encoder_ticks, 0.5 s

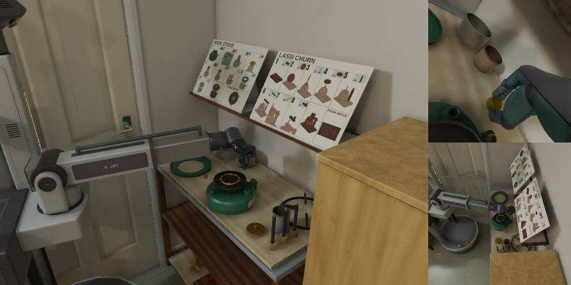R joints 4 93 189 33 -62 -64, 813 47 132, 18 -1 -98, 64 76 11, 22, tips 13 23 122, 24 59 122, 7 60 124, -8 29 64, -17 31 56. Torso joints 589. Base. Camera 290 -1097 845, 28 86 -43, 95 -33 -3
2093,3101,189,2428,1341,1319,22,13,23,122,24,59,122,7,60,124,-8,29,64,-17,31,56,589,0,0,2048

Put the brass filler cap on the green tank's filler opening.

2154,3105,243,2527,1152,1075,7,17,45,115,22,52,120,5,49,119,-8,29,63,-17,31,57,589,0,0,2048
